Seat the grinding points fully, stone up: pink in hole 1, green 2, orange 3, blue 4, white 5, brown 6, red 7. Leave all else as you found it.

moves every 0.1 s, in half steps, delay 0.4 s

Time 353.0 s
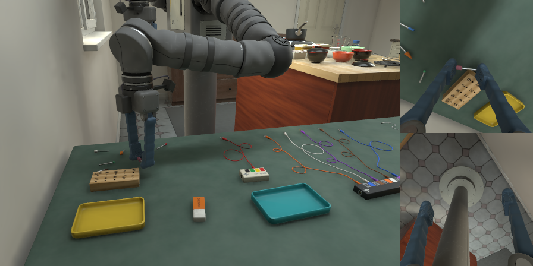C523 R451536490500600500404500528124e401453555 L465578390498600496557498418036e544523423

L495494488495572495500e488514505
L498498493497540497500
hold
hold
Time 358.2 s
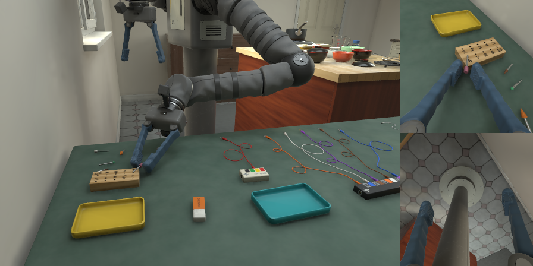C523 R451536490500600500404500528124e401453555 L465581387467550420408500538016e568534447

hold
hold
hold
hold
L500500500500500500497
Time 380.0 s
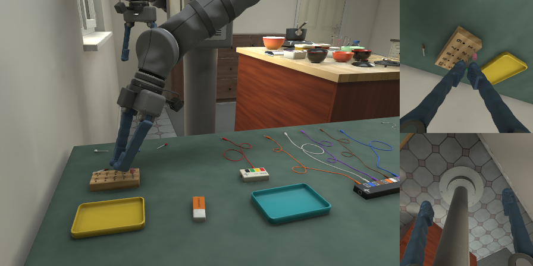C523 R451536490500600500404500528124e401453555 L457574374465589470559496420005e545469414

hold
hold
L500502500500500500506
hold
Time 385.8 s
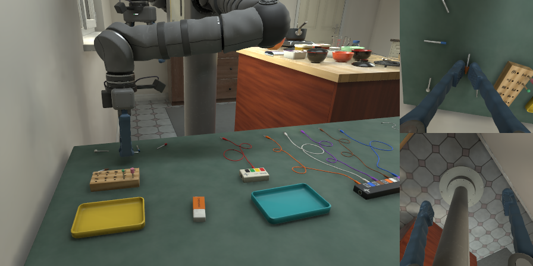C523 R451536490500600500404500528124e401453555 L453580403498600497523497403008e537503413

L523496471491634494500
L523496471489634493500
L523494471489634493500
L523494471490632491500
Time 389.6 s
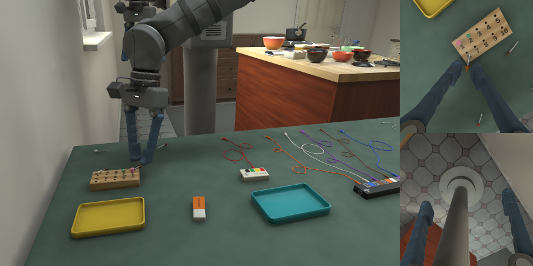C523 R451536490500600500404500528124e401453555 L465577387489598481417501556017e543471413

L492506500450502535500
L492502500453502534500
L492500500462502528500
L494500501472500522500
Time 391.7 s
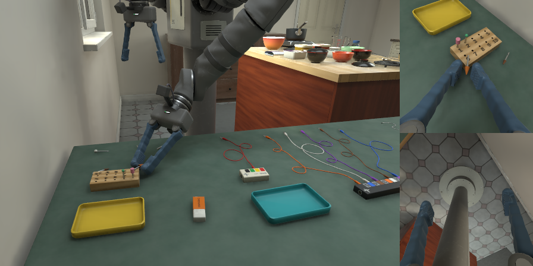C523 R451536490500600500404500528124e401453555 L464582387455562436418500557017e547479414

hold
hold
hold
L500486500
L500470500
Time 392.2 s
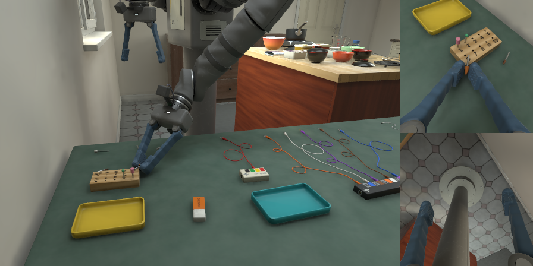C523 R451536490500600500404500528124e401453555 L464582387455562436418500557008e547479414

L500442500502498500500
L499426498505494503500
L495430495517484514500
L492448492530472528500
L487472485549454543500
L484488482563438554500
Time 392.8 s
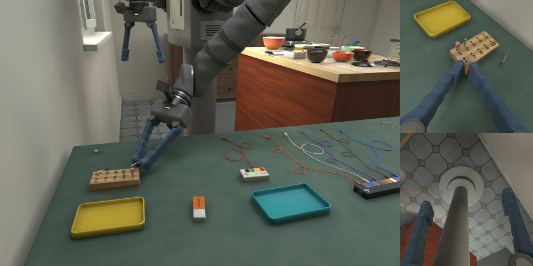C523 R451536490500600500404500528124e401453555 L464578387455562436418500557008e547475414

L480496479570428558500
L480500479574422559500
L480500479573420555500
L480500479574416553500
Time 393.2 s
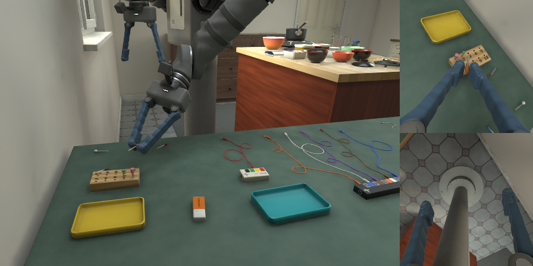C523 R451536490500600500404500528124e401453555 L463568386456565439412481543008e549465416

L478500478573414548500
L478500478573412546500
L478500478572410542500
L480500479571406538500
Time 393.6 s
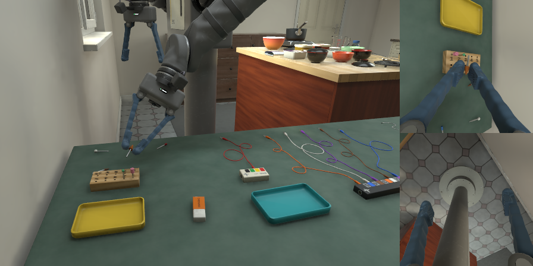C523 R451536490500600500404500528124e401453555 L460568382457574449418444488008e551464417

L480500479570404533500
L480500479571404529500
L480500481568404527500
L479500483563408521500
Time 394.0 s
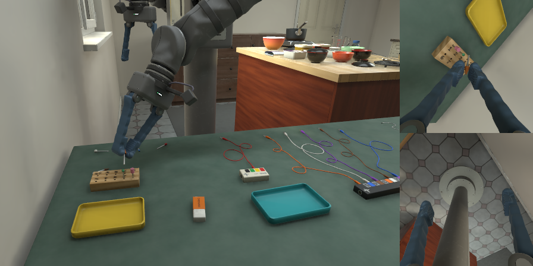C523 R451536490500600500404500528124e401453555 L457568378458582461456444430008e550466417

L485508486552426516500
L488516491537446509500
L495526495521468505500
L497528497
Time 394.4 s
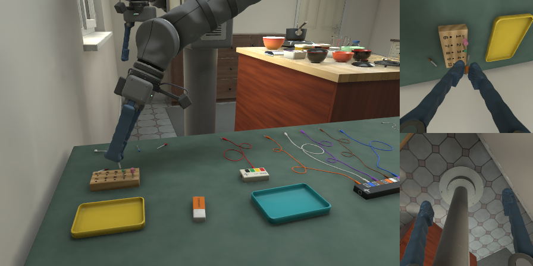C523 R451536490500600500404500528124e401453555 L454568375461588473513477404008e548470415

L500522500
L500512498
hold
L500502500
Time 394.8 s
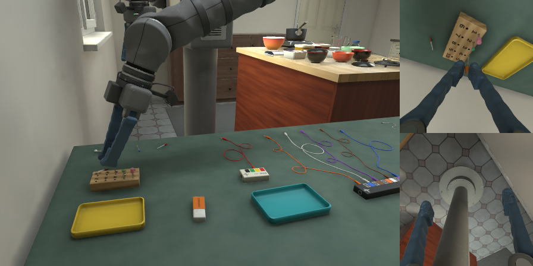C523 R451536490500600500404500528124e401453555 L451570373463591482546501411008e546477413

hold
hold
L500504500
L500510500
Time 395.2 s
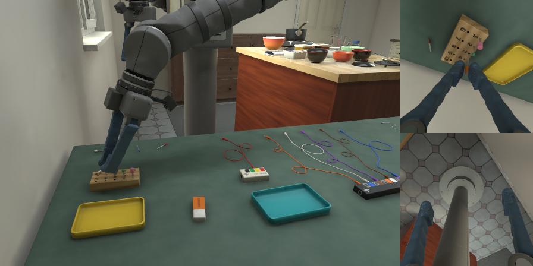C523 R451536490500600500404500528124e401453555 L451573372463591482550504413008e545479413

L498510500
L498508500
L498504500
L498504500
hold
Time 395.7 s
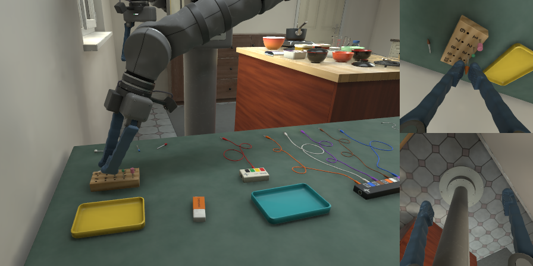C523 R451536490500600500404500528124e401453555 L451574372463591482550503413008e545479413

L498502500
L500502498495500511500
L502500500489500522500
L506500501485500527500
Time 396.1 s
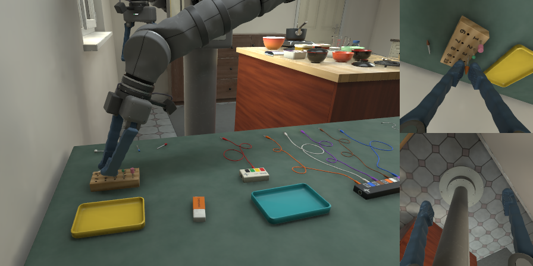C523 R451536490500600500404500528124e401453555 L451575372463591482550503413008e545480413

L507500504487500528500
L505500505491500520500
hold
hold
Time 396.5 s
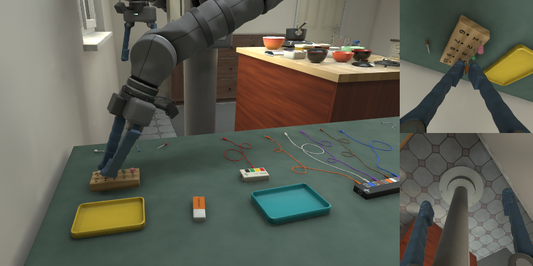C523 R451536490500600500404500528124e401453555 L451575372457588479550504413008e546478413

hold
hold
hold
L500502500500500502500
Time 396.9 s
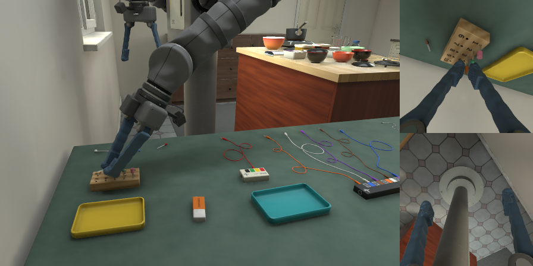C523 R451536490500600500404500528124e401453555 L452575373448581474549504413008e548472415

L500504500499500504500
L500510500
L500514500
L500514500
L502514500
hold
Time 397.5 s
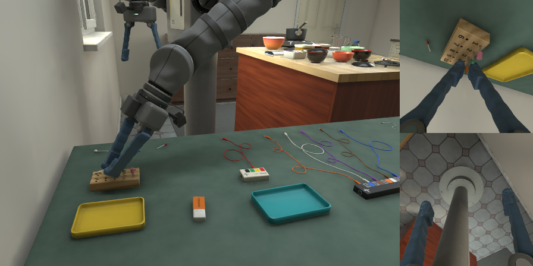C523 R451536490500600500404500528124e401453555 L452576373447581474549505413008e548472415

L502502500500500500505
hold
L500500500
hold
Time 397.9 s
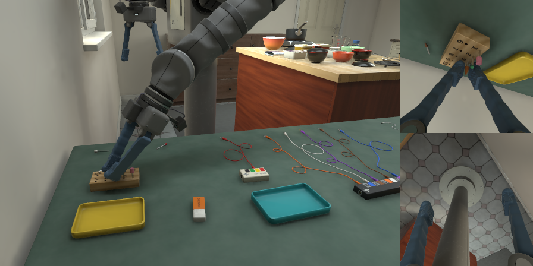C523 R451536490500600500404500528124e401453555 L452578373446580474549505413008e548474414

hold
hold
hold
hold
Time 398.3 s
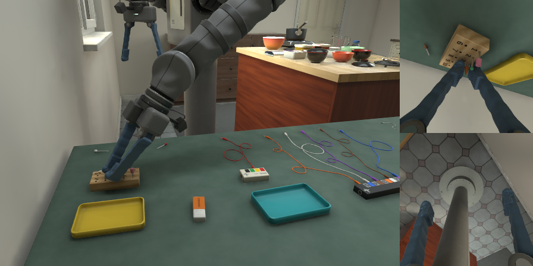C523 R451536490500600500404500528124e401453555 L452578373446580474549505413009e548474414

L500486500
L500472500
L500452502497506497500
L500444510491514494500e512462509
L503454523481536483500
L503472538470558470532
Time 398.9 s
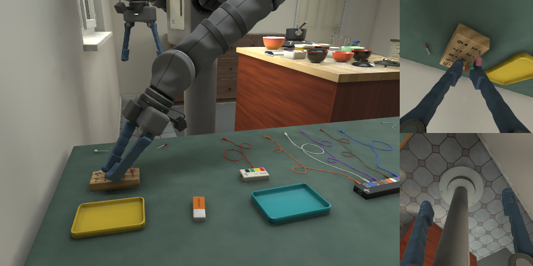C523 R451536490500600500404500528124e401453555 L452577373446580474549505413013e548474414

L504490550460582460500
L504498561456600452500
L505500563454610450500
L507500565456616450500
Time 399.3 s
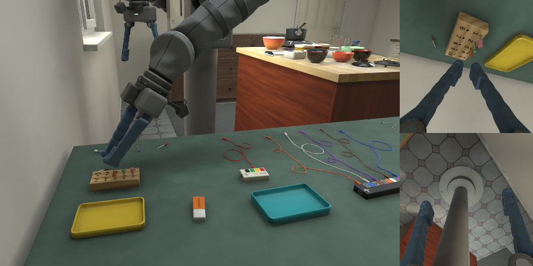C523 R451536490500600500404500528124e401453555 L452569375448581475539496408013e549468416

L506502567460618453500
L506500567464620454500
L506502567469622458500
L506500567473624459500
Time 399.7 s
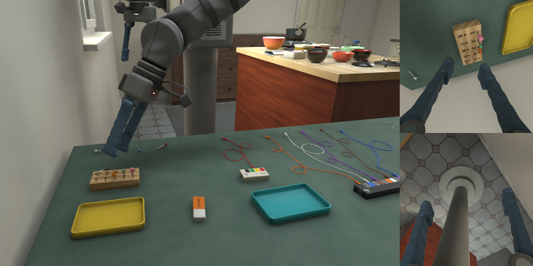C523 R451536490500600500404500528124e401453555 L453568385458588480479469407045e548465416

L507500565476626461500
L507500565480628462500
L507500565486628464500
L506502567489630467500
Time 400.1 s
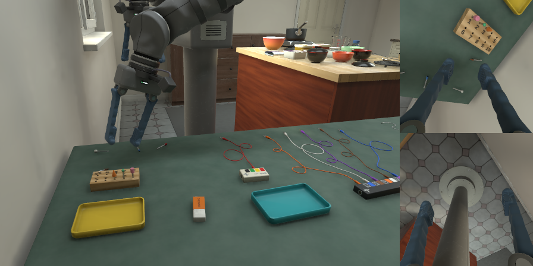C523 R451536490500600500404500528124e401453555 L454568396470594486419467452045e547466415

L506502567493630470500
L507502565497628470500
L505508557500614475500e474590496
L503518546503596480500e473578500
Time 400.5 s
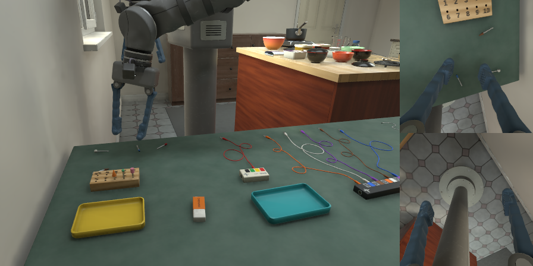C523 R451536490500600500404500528124e401453555 L455568407483598492404486524045e545474413

L503538532503564486500e479562501
L502556519504536493500e485556505
L502558507
L501548502
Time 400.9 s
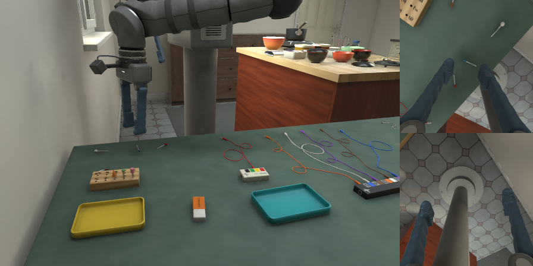C523 R451536490500600500404500528124e401453555 L456569418496600498442499581045e542488412

L502530500500502500500
L500514500
hold
hold
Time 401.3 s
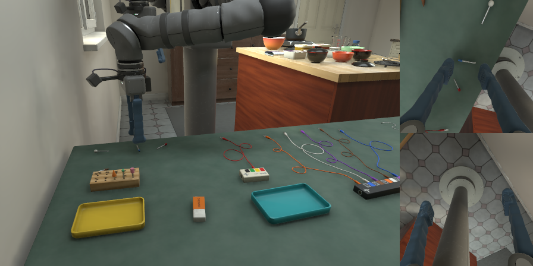C523 R451536490500600500404500528124e401453555 L457577421500600500461500592045e539498413

hold
L500508502
L500516502500502500500
L500522502
L500522502
L500520500
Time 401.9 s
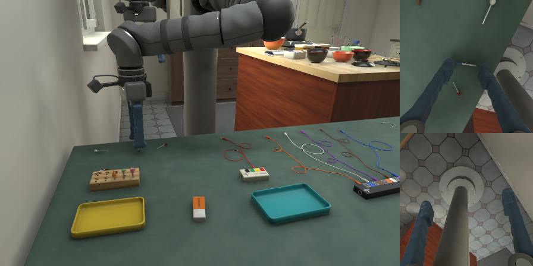C523 R451536490500600500404500528124e401453555 L457580421500600500462500593045e538500413

L500516500
hold
hold
hold
